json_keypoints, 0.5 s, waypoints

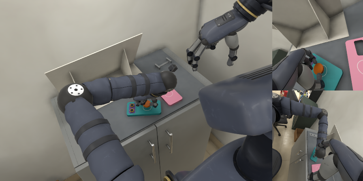R 308 -80 368, 0 -1 -100, 37 93 -1, 77, tips 15 1 124, 24 93 125, 6 93 126, -10 40 66, -22 39 59. L 513 53 42, 0 0 -100, -78 -62 0, 18, tips 17 -23 107, 17 -69 108, 6 -44 66, -10 -41 59, -22 -41 54. Base. Camera -39 222 739, 67 -16 -72, -35 -93 -12
{"right": {"points": [307.7, -79.6, 487.8, 289.8, -125.7, 368.1, 325.5, -35.1, 367.5], "thumb": [15.3, 0.6, 124.3], "index": [24.1, 92.8, 125.4], "middle": [6.0, 93.0, 125.5], "ring": [-9.6, 40.5, 66.0], "little": [-21.5, 39.2, 59.4]}, "left": {"points": [513.0, 53.1, 162.1, 498.0, 41.3, 42.1, 527.7, 65.0, 42.1], "thumb": [16.9, -23.2, 106.9], "index": [17.0, -68.8, 107.9], "middle": [6.0, -43.7, 66.4], "ring": [-9.9, -41.4, 59.4], "little": [-21.6, -40.8, 53.6]}, "base": [0.0, 0.0, 0.000]}

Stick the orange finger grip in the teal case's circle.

{"right": {"points": [307.3, -78.7, 487.9, 289.5, -124.7, 368.2, 325.2, -34.3, 367.6], "thumb": [15.3, 1.0, 124.3], "index": [24.0, 92.3, 125.4], "middle": [5.9, 92.4, 125.6], "ring": [-9.6, 40.5, 66.1], "little": [-21.4, 39.2, 59.4]}, "left": {"points": [509.7, 55.8, 154.0, 502.7, 47.1, 34.0, 521.0, 61.7, 34.1], "thumb": [15.9, -25.2, 104.9], "index": [17.3, -64.6, 106.6], "middle": [6.0, -43.7, 67.0], "ring": [-10.0, -40.9, 60.0], "little": [-20.9, -39.9, 54.2]}, "base": [-0.1, 0.0, 0.000]}
